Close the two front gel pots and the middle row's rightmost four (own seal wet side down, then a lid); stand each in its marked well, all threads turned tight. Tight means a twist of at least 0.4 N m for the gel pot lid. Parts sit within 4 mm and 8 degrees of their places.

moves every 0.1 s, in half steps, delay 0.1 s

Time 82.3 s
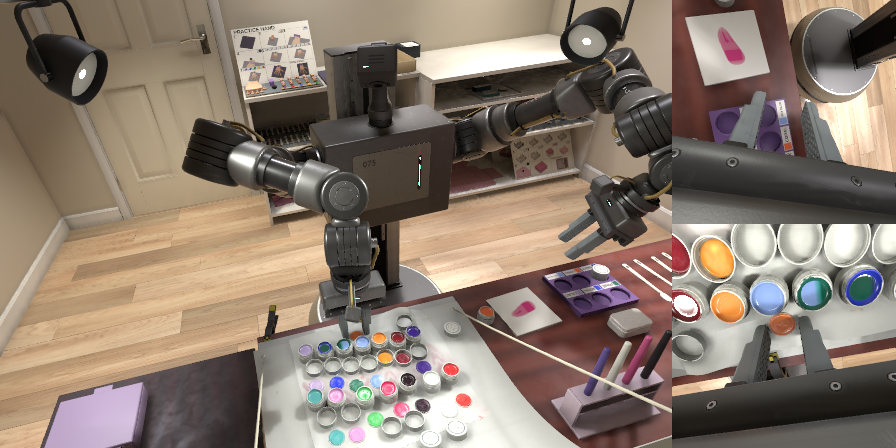C535 R495656380500600500403500477030e442570409 L598631404443580518512486598037e636570460

L424478482534454555500e592634505
L428476481534454555500e590660511
L430472479532454556500e573676515
L431470478532452556500
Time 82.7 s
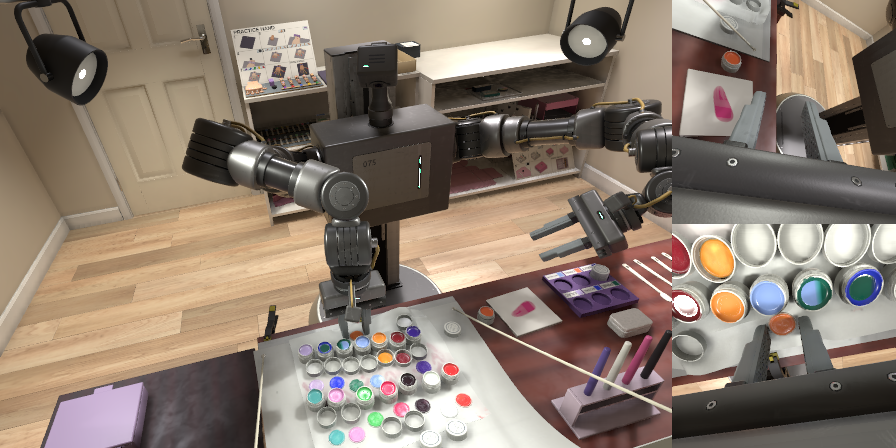C535 R495656380500600500403500477030e442570409 L582626401414550512491463593037e652595460

L435470476532452556500
L436470475532452556500
L444474476531458552500
L454478480525464544500
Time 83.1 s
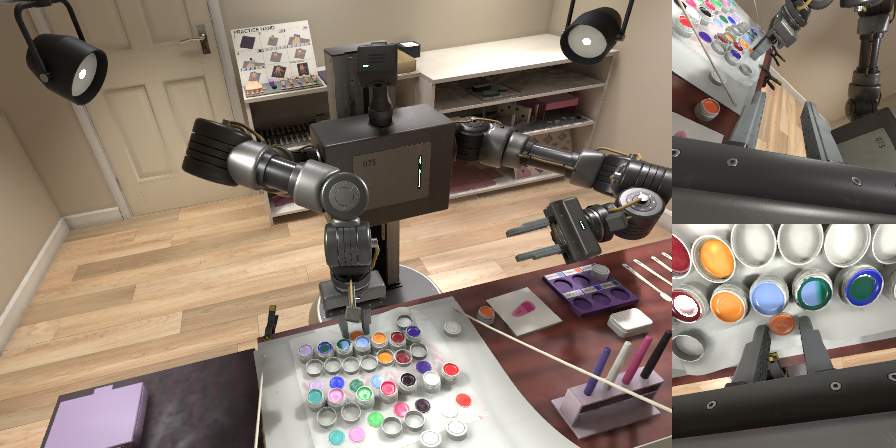C535 R495656380500600500403500477030e442570409 L569621396402515489482439577037e659629462

L474486487514478529500
L491492495506490514500
hold
hold
